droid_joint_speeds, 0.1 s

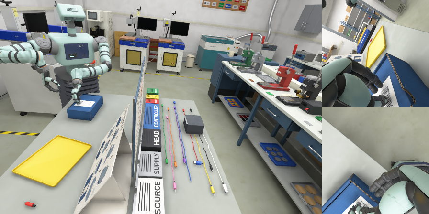R joints 55 78 -40 108 -115 91 -27, 512 -283 1047, 63 57 -53, -42 -33 -85, 30, tips 13 18 104, 18 61 106, 3 61 105. L joints 72 -2 -61 67 35 -76 63, 539 -184 934, 34 7 -94, -76 60 -23, 13, tips 11 -28 104, 18 -53 105, 4 -53 105. Torso joints 274. Base. Camera 1607 -488 1538, -60 62 -51, 67 73 11

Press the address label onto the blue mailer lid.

[-0.02, 0.04, 0.03, 0.08, 0.00, -0.01, 0.05, 0.40, 0.000, -0.057, 0.000, 0.000, 0.057, 0.004, 0.000, 0.058, 0.000, -0.06, 0.24, 0.26, 0.70, 0.27, -0.54, 0.03, 0.53, 0.008, 0.079, -0.007, 0.000, -0.053, 0.000, 0.000, -0.053, -0.004, 0.001, 0.000, 0.000, 0.00]
